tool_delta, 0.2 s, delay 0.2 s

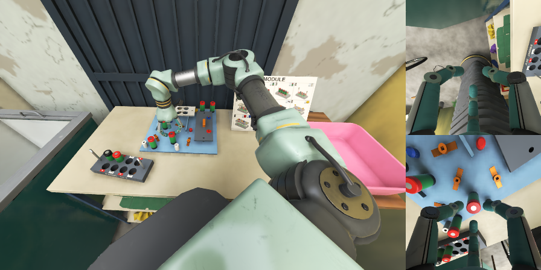R -156 471 467, 0 100 0, 38 0 -93, 42, tips 0 -29 147, 25 15 146, -25 15 146. L -479 327 13, 0 100 0, -22 0 98, 40, tips 0 28 146, 24 -15 146, -24 -14 146. Base. Head -37 47. Camera 1391, 0 73 68, 100 0 0

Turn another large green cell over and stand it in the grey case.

R499500524500500500501t500500500i500500500m499500500 L500500500500500500501t500500500i500500500m500500500 B500500500 E501500
